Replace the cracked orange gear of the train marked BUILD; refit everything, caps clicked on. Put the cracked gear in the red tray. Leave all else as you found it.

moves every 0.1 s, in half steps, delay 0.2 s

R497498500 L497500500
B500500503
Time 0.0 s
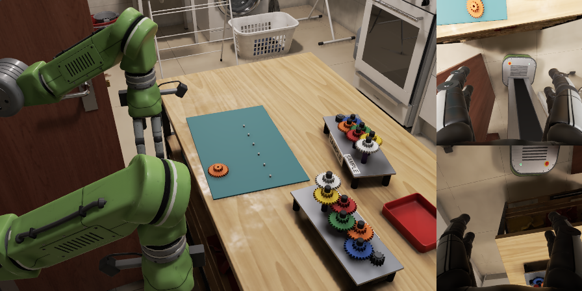C538 R479649337500600500485500599126t518426647i518574647m482574647r482426647e406613337 L458638431500600500515500401126t518574647i518426647m482426647r482574647e386603435

B501498510
R498500501 B503497520
B504495530
B506494540
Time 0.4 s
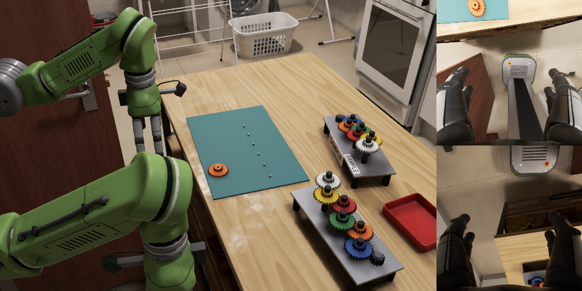C538 R480649339500600500482500598126t518426647i518574647m482574647r482426647e408613338 L457638433500600500518500402126t518574647i518426647m482426647r482574647e385603435

B507492550
L500498500 B508491558
B509490565
B510489571
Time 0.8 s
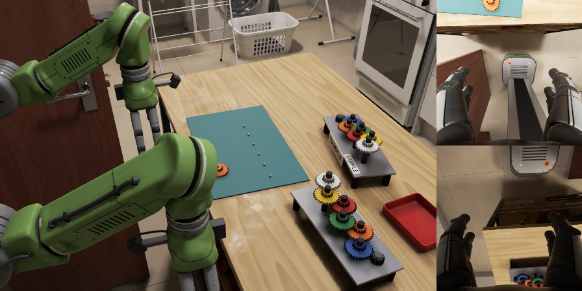C538 R489649352500600500469500595126t518426647i518574647m482574647r482426647e417613340 L453638441500600500531500405126t518574647i518426647m482426647r482574647e382603433

B511489577
B511488581
B512488583
B512487584
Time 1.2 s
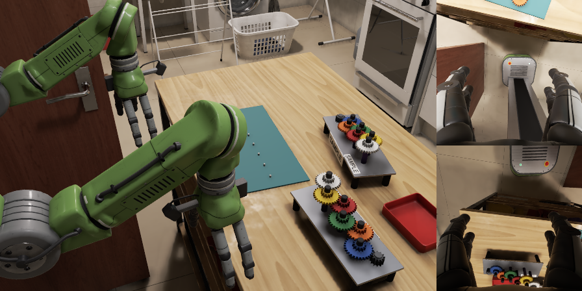C538 R498649373500600500449500586126t518426647i518574647m482574647r482426647e431613347 L444638453500600500551500414126t518574647i518426647m482426647r482574647e376603430

B512487584
B511488583
B511488580
B510489575
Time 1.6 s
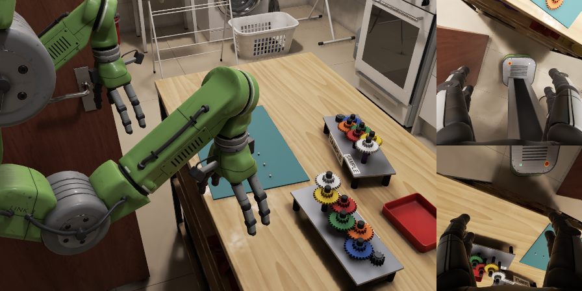C538 R503649399500600500430500571126t518426647i518574647m482574647r482426647e444613358 L431638464500600500570500429126t518574647i518426647m482426647r482574647e370603425

B510489570
B509490564
B508491557
B506493548
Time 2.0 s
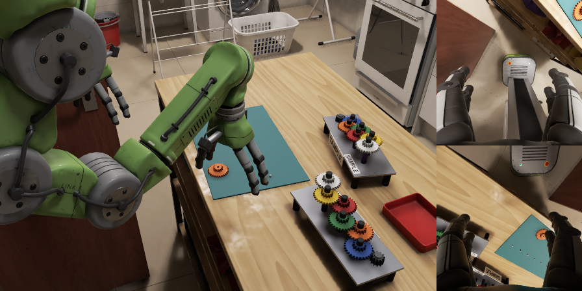C538 R501649422500600500417500555126t518426647i518574647m482574647r482426647e452613369 L418638470500600500583500445126t518574647i518426647m482426647r482574647e367603420

B505494539
B504496529
B503497519
hold
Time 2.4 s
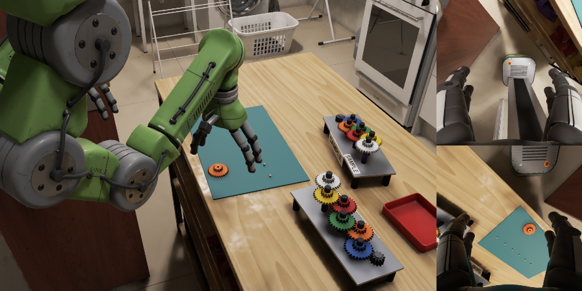C538 R498649435500600500411500545126t518426647i518574647m482574647r482426647e456613376 L410638472500600500589500455126t518574647i518426647m482426647r482574647e365603416

hold
hold
hold
hold
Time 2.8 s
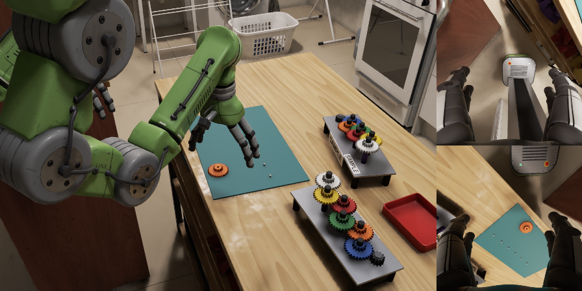C538 R498649436500600500410500544126t518426647i518574647m482574647r482426647e457613377 L409638473500600500590500456126t518574647i518426647m482426647r482574647e365603416

hold
R499502498 L499502498
R499512498e500512500 L499512498e500512500
R499526498e500528500 L499526498e500528500
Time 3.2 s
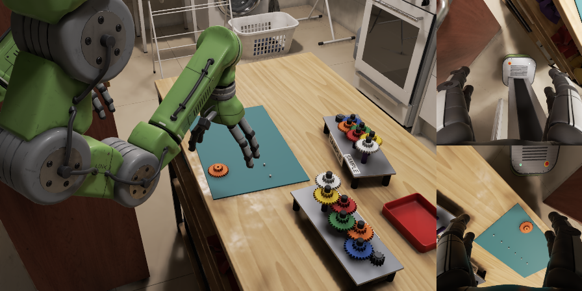C538 R498649436500600500410500544126t518426647i518574647m482574647r482426647e457613377 L409638473500600500590500456126t518574647i518426647m482426647r482574647e365603416

R499542498e500542500 L499542498e500542500
R499552498e500552500 L499552498e500552500
R499554498e500554500 L499554498e500554500
R500548500e500550500 L499550498e500550500
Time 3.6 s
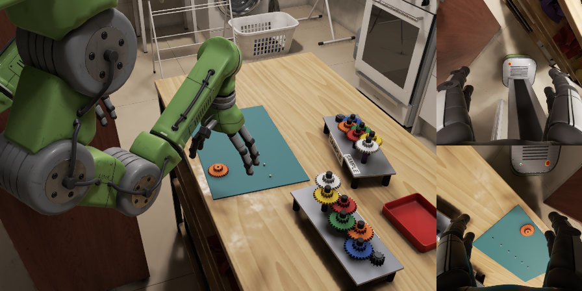C538 R498658436500600500410500544126t518426647i518574647m482574647r482426647e456621377 L409647473500600500590500456126t518574647i518426647m482426647r482574647e365611416

R499546498e500546500 L499546498e500546500
R499544498e500546500 L499544498e500546500
R498544497e500546500 L499544498e500546500
R500544497e500544500 L499542498e500546500
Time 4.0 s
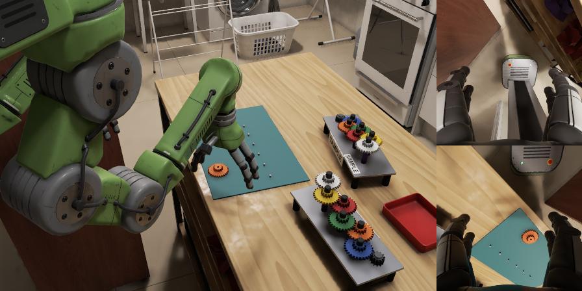C538 R498668436500600500410500544126t518426647i518574647m482574647r482426647e456632377 L409657473500600500590500456126t518574647i518426647m482426647r482574647e365622416

R500542497e500542500 L499540498e500542500
R499532498e500536503 L499530498e500534503
R499516498e500522503 L500518497e500520503
R499504498e500506500
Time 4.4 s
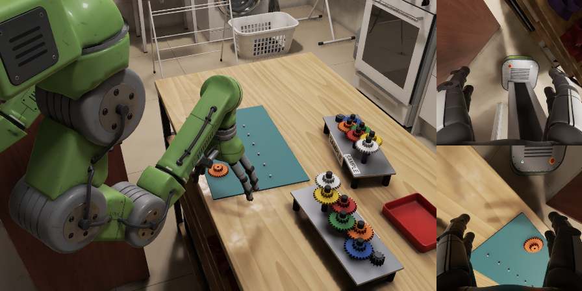C538 R498676436500600500410500544126t518426647i518574647m482574647r482426647e457640377 L409665473500600500590500456126t518574647i518426647m482426647r482574647e365630416

L499500498
hold
hold
hold
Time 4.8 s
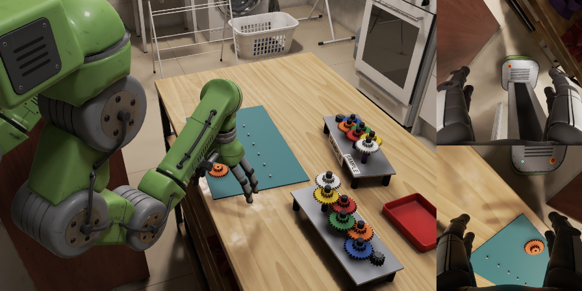C538 R498677436500600500410500544126t518426647i518574647m482574647r482426647e457641377 L409666473500600500590500456126t518574647i518426647m482426647r482574647e365631416

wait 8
R516488498500496500500t500501500i500499500m500499500r500501500
R535476495500492500500t500507500i500494500m500494500r500506500
R559462494500488500500t500512500i500488500m500488500r500512500
R577454494500486500500t500511500i500489500m500489500r500511500
R589450493502484499500t500509499i500489499m500489499r500511499
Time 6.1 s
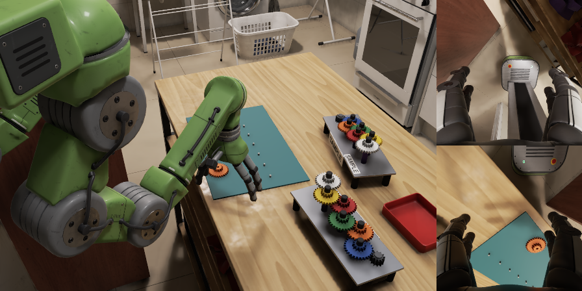C538 R503674436499600500408500540123t518430647i518570647m482570647r482430647e459637380 L409666473500600500590500456126t518574647i518426647m482426647r482574647e365631416

R595448491500482497500t500506500i500489500m500489500r500511500
R598448491500480497500t500505500i500489500m500489500r500511500
R596450492500480497500t500505500i500488500m500488500r500512500
R598454491500480497500t500507500i500489497m500489497r500511497
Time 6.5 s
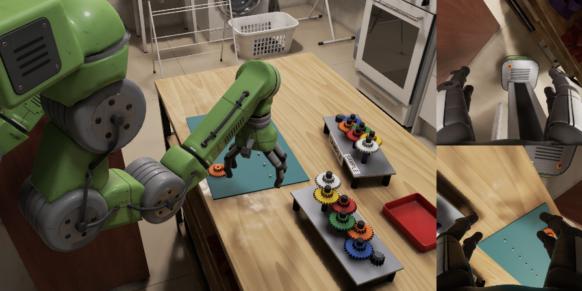C538 R522664434499600500404499529097t518442647i518555647m482555647r482445647e470627387 L409666473500600500590500456126t518574647i518426647m482426647r482574647e365631416

R599458493500480497500t500508500i500489493m500489493r500511493
R599466493500480497500t500508500i500488487m500488487r500512487e568452525 Le500502500
R593476492500482497500t500509498i500488487m500488487r500512487
R575484494500486497500t500509493i500489490m500489490r500511490
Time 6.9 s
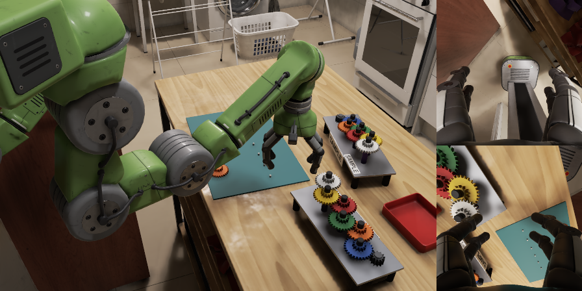C538 R542655433499600500401499514074t518451647i518540642m482540642r482460642e484616393 L409666473500600500590500456126t518574647i518426647m482426647r482574647e365631416

R550492496500490497500t500509490i500489495m500489495r500511495
R524494498t500510487i500490498m500490498r500510498
Rt500511490i500495500m500495500r500505500
R497498500t500509494i500495500m500495500r500505500
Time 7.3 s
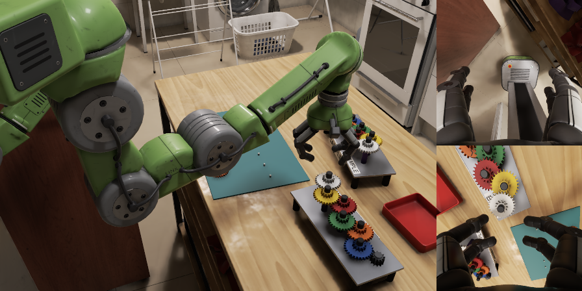C538 R557652432499600500400499505048t518462639i518526631m482526631r482474631e493612395 L409666473500600500590500456126t518574647i518426647m482426647r482574647e365631416

Rt500508497i500496500m500496500r500504500
Rt500507499
Rt500506500
R499498498500498500500t500504500
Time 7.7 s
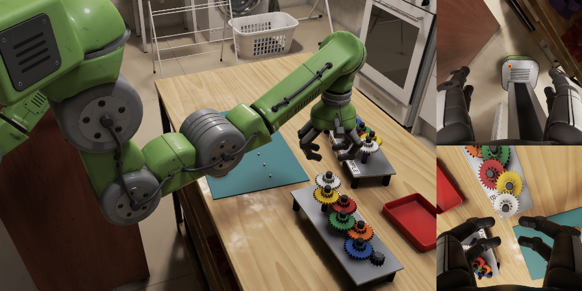C538 R557652432500600500400500505030t518474631i518520630m482520630r482480630e493613395 L409666473500600500590500456126t518574647i518426647m482426647r482574647e365631416

R499500498t500499500
R501508494t500501499i500496499m500496499r500504499
R503520490t500502500i500500501m500500501r500500501
R503530488502500499500t500503499i500497499m500497499r500503499
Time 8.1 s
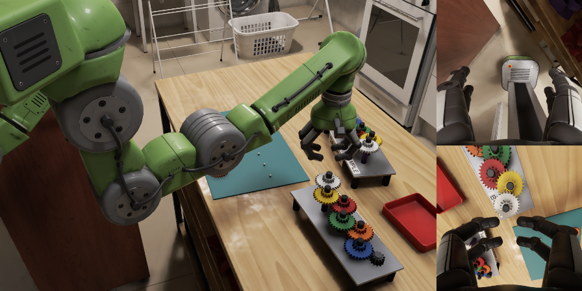C538 R557653432500600500400500504025t518478630i518519630m482519630r482481630e493613395 L409666473500600500590500456126t518574647i518426647m482426647r482574647e365631416

R504536489t500502501i500502501m500502501r500498501
R501534492
R499530496t500502501i500498501m500498501r500502501
R497518500t500505500i500495500m500495500r500505500
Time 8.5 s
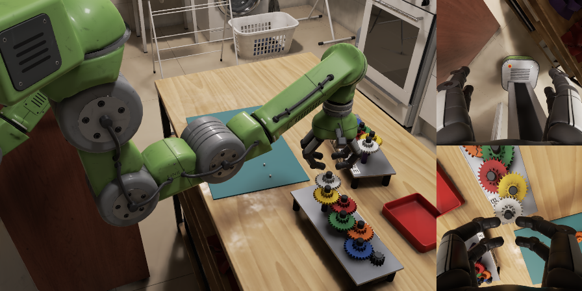C538 R558659430500600500400500504021t518480630i518517630m482517630r482483630e493618394 L409666473500600500590500456126t518574647i518426647m482426647r482574647e365631416

R499508498t500506500
Ri500494500m500494500r500506500
Rt500504500i500499500m500495500r500505500
Rt500503500m500495500r500505500
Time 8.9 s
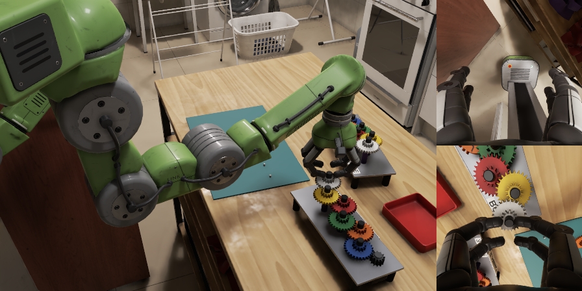C538 R558663430500600500400500504012t518486631i518514631m482514631r482486631e493620394 L409666473500600500590500456126t518574647i518426647m482426647r482574647e365631416

Rt500498500m500495500r500505500
Rt500498499i500500499m500495500r500505500
Rt500501499i500497499m500498499r500502499
Rt500506497i500492496m500495496r500505496
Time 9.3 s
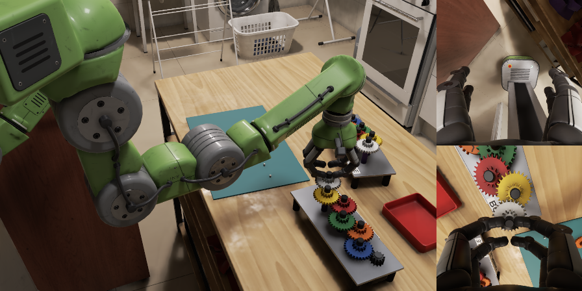C538 R559663430500600500400500504012t518486631i518514631m482508631r482492631e493620394 L409666473500600500590500456126t518574647i518426647m482426647r482574647e365631416

Rt500509496i500488494m500491493r500509493
Rt500509495i500487493m500490493r500510493
Ri500487493m500490494r500510494
hold
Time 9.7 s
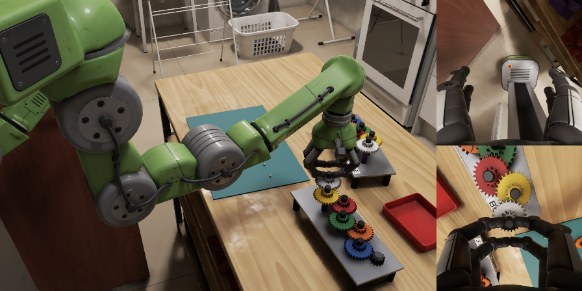C538 R558663430500600500400500504008t518489630i518513630m482506629r482494629e493620394 L409666473500600500590500456126t518574647i518426647m482426647r482574647e365631416

Rt500508496
hold
hold
R497496500
R494494499
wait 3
R496492498
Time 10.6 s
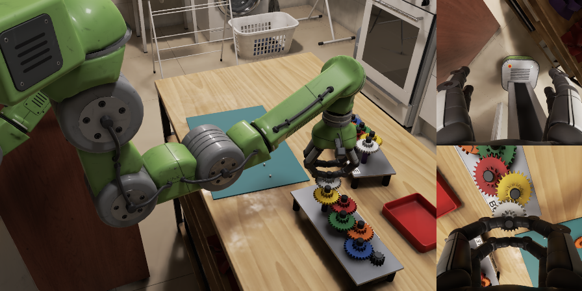C538 R558663430500600501400500504008t518488631i518512631m482506629r482494629e492620394 L409666473500600500590500456126t518574647i518426647m482426647r482574647e365631416

R496488498
R496484498
R496480498
R496476498
R497472500
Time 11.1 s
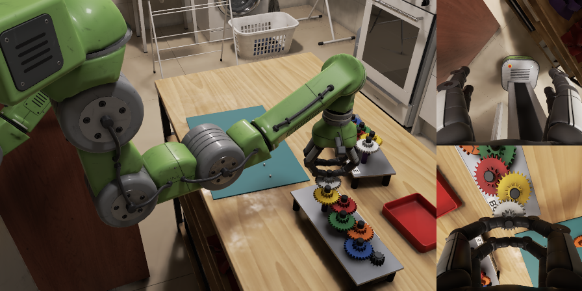C538 R558661430500600501400500504007t518488631i518512630m482506629r482494629e493619394 L409666473500600500590500456126t518574647i518426647m482426647r482574647e365631416

hold
R499492498
R499498498
hold
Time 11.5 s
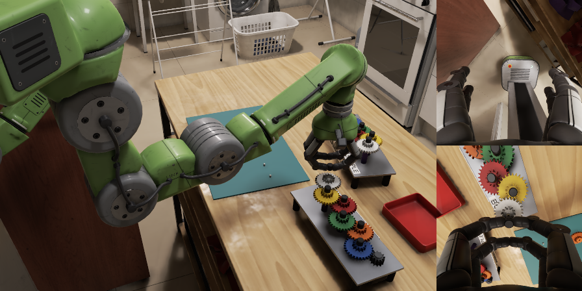C538 R558657430500600500400500504007t518488631i518512630m482506629r482494629e493616394 L409666473500600500590500456126t518574647i518426647m482426647r482574647e365631416

R494500502t500508495i500489495m500491495r500509495
R481498515500494500500t500507496i500490496m500492496r500508496
R468496533500484500500t500506496i500491496m500493496r500507496
R450498556500474500500i500492496m500494497r500506497
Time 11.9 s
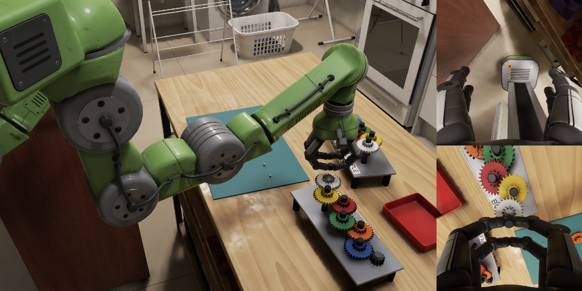C538 R558657430500600500400500504007t518489631i518512630m482506629r482494629e492616394 L409666473500600500590500456126t518574647i518426647m482426647r482574647e365631416

R434504571500468500500t500505497
R427520579500464500500m500495497r500505497
R426532580500462500500i500493496
R427540579500462500500
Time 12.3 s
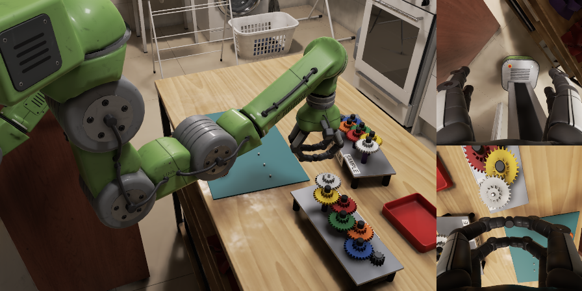C538 R547658442500600500401500485008t518489630i518513631m482506629r482494629e487618399 L409666473500600500590500456126t518574647i518426647m482426647r482574647e365631416

R429542577500464500500
R429544577501464502500
R429544577503464500500i500493497
R429544577503464500500m500496498r500505498
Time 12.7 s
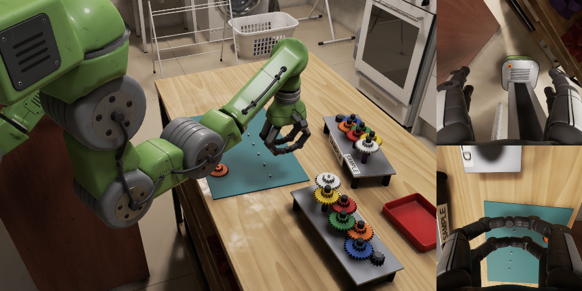C538 R532667459500600499409500459008t518489630i518513631m482506629r482494629e481623405 L409666473500600500590500456126t518574647i518426647m482426647r482574647e365631416

R430546576503464500500t500504498
R433550574503464500500
R442552565502468499500
R458552546502478499500
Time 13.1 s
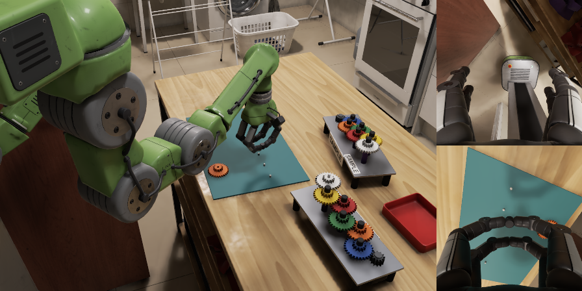C538 R518677475500600499423499436008t518488631i518513631m482506630r482494630e477627412 L409666473500600500590500456126t518574647i518426647m482426647r482574647e365631416

R476550524503490500500
R491542507
R499532498t500503498i500495498m500497498r500503498
R500518497t500501499i500498499m500499499r500501499
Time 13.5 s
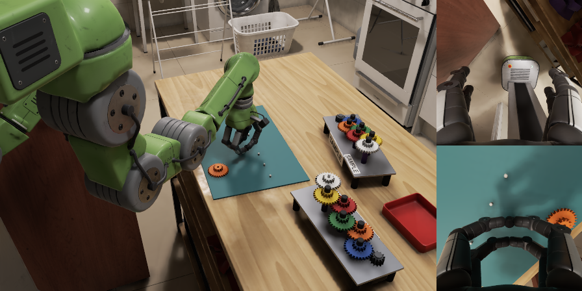C538 R510688484500600499432500427008t518488631i518513631m482506630r482494630e475630416 L409666473500600500590500456126t518574647i518426647m482426647r482574647e365631416

Rt500499500i500501500m500501500r500499500
Rt500499500i500501500m500501500r500499500
Rt500498500i500502500m500502500r500498500
Rt500498500i500502500m500502500r500497500
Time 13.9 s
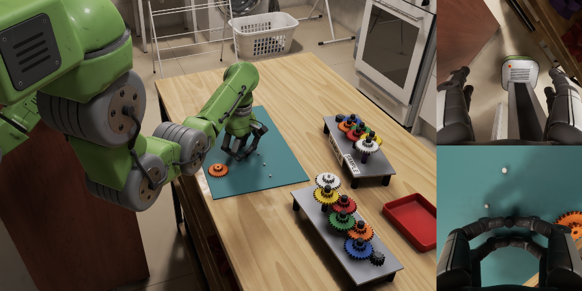C538 R510691484500600500432500427011t518487631i518514631m482507630r482493630e475631415 L409666473500600500590500456126t518574647i518426647m482426647r482574647e365631416

Rt500494500i500506500m500507500r500493500
Rt500494499i500506499m500510500r500489500
Rt500496499i500503499
Rt500499500m500506501
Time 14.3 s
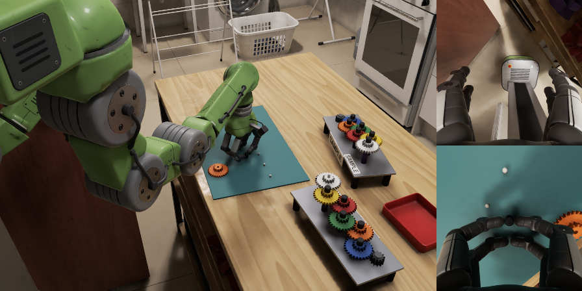C538 R510691484500600500432500427019t518483631i518518631m482511630r482489630e475631415 L409666473500600500590500456126t518574647i518426647m482426647r482574647e365631416

Ri500499500
hold
Rr500500501
hold
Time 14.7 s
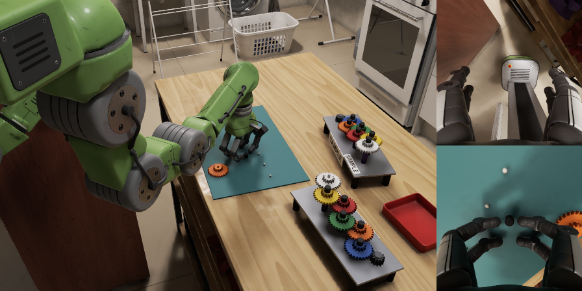C538 R510691484500600500432500427022t518481631i518519631m482519631r482481631e475631415 L409666473500600500590500456126t518574647i518426647m482426647r482574647e365631416

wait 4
R500500497
hold
hold
hold
R499478498
R500458497i500501500m500501500r500499500
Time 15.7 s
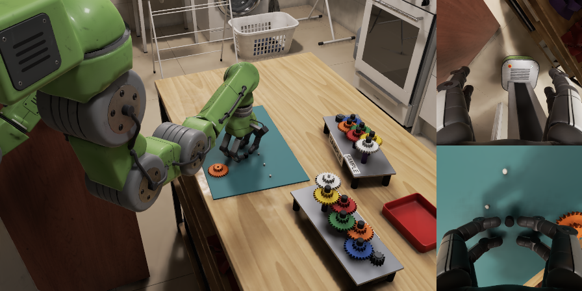C538 R510691484500600500432500427022t518481631i518519631m482519631r482481631e475631415 L409666473500600500590500456126t518574647i518426647m482426647r482574647e365631416

R510444487500504500500
R523442471500510500500t500498500i500502500m500502500r500498500
R541442449500522500500
R556446432498530501500t500498500i500502500m500502500r500498500
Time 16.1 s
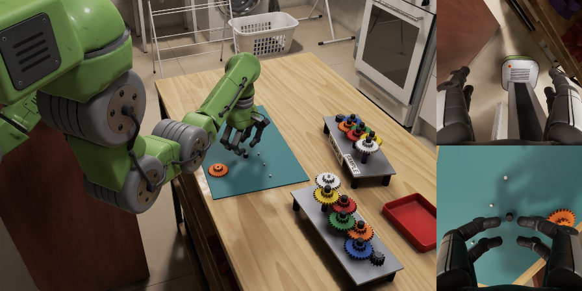C538 R513681482500600501430501429023t518480631i518520631m482520631r482480631e476628414 L409666473500600500590500456126t518574647i518426647m482426647r482574647e365631416

R564452423498534501500t500498500i500502500m500502500r500498500
R567454424498534501500m500502500
R567456421497536500500t500498500i500502500m500503500r500497500
R567456421497536500500
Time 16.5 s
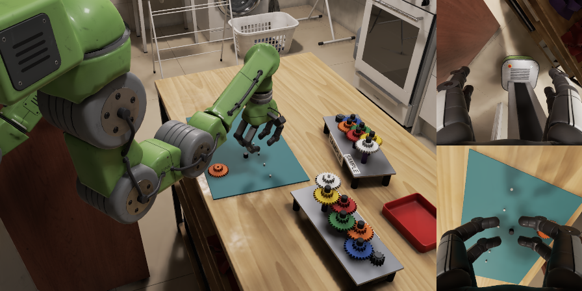C538 R525671467500600501415501447028t518478631i518522631m482522631r482478631e479625407 L409666473500600500590500456126t518574647i518426647m482426647r482574647e365631416

R567458421498534501500t500498500i500503500m500503500r500497500
R567458421498534501500t500498500i500502500
R567458421497534500500
R567462421499534498500
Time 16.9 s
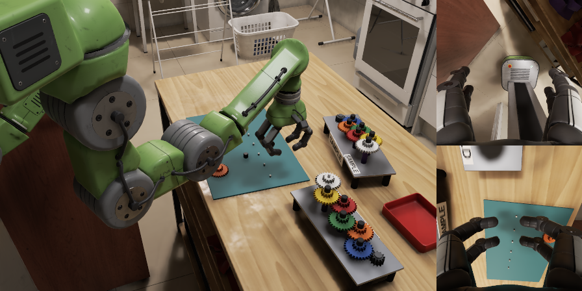C538 R539662451500600501405500469033t518476631i518525631m482525631r482475631e485621401 L409666473500600500590500456126t518574647i518426647m482426647r482574647e365631416

R567474421499536498500
R563488424498534501500
R549494440500526500500
R533498458499518498500
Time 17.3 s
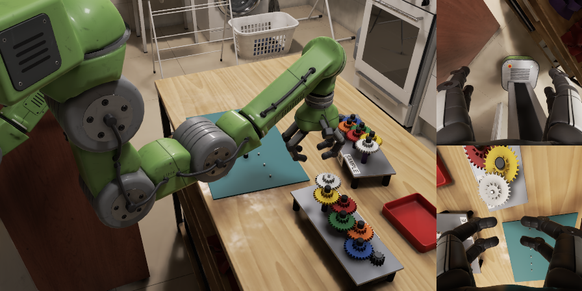C538 R553657435500600501400500494034t518475631i518525631m482525631r482475631e491617396 L409666473500600500590500456126t518574647i518426647m482426647r482574647e365631416

R515498478499510498500
hold
hold
hold
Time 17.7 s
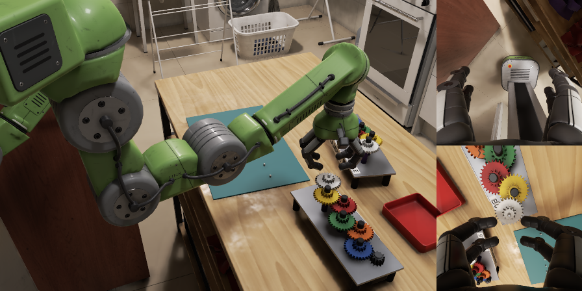C538 R558657429500600500400500503034t518475631i518525631m482525631r482475631e494617394 L409666473500600500590500456126t518574647i518426647m482426647r482574647e365631416

hold
R497508500500488500500
R494516499500478500500
R494524499500480500500
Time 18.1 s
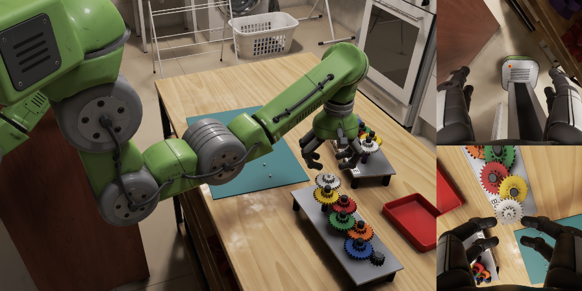C538 R558657430500600500400500500034t518475631i518525631m482525631r482475631e494617394 L409666473500600500590500456126t518574647i518426647m482426647r482574647e365631416

R494526499499486498500
R496526501
R497524500502496499500t500504500i500497500m500497500r500503500
R499516498t500506500i500495500m500495500r500506500
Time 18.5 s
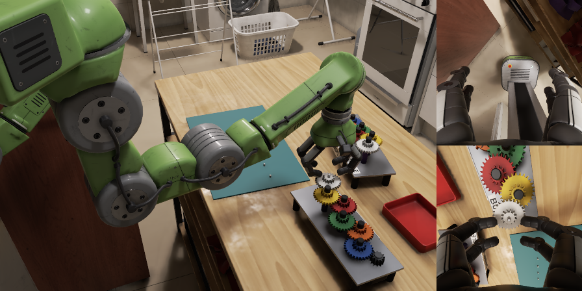C538 R558663430500600499401500488034t518475631i518525631m482525631r482475631e492621394 L409666473500600500590500456126t518574647i518426647m482426647r482574647e365631416

R498510497500500500500i500495500m500495500
Ri500495500m500495500r500506500
R497500500t500502500i500495500m500495500r500506500
Rt500497500i500499500m500495500r500506500
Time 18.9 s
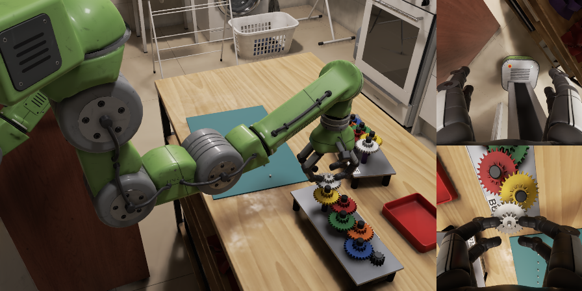C538 R558666430500600500401500488024t518480631i518520631m482521631r482480631e492622394 L409666473500600500590500456126t518574647i518426647m482426647r482574647e365631416

Ri500501500m500495500r500506500
Rm500495500r500506500
Ri500501500m500495499r500506499
Rm500495499r500506499
